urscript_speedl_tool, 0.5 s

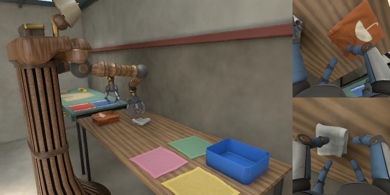R -114 561 1815, 12 99 -8, -25 11 96, 99, tips 0 -60 179, 58 0 179, 0 59 179, -58 0 179. L -352 450 1883, 0 100 0, -77 0 -64, 45, tips 0 32 179, 146 0 158, 0 -32 179, -146 0 157. Base. Camera 649, -1 22 98, 100 4 0

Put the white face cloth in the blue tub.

speedl(in_tool([0.002, 0.001, 0.015, 0.01, -0.02, 0.14]), a=5) # right
rq_move(148) # right
set_thumb([0.000, 0.015, 0.000]) # right
set_index([-0.014, 0.000, 0.000]) # right
set_middle([0.000, -0.014, 0.000]) # right
set_ring([0.013, 0.000, 0.000]) # right
speedl(in_tool([0.000, 0.000, 0.000, 0.00, 0.00, 0.00]), a=5) # left
rq_move(197) # left
set_thumb([0.000, 0.000, 0.000]) # left
set_index([0.000, 0.000, 0.000]) # left
set_middle([0.000, 0.000, 0.000]) # left
set_ring([0.000, 0.000, 0.000]) # left
set_base([0.000, 0.000, 0.000])
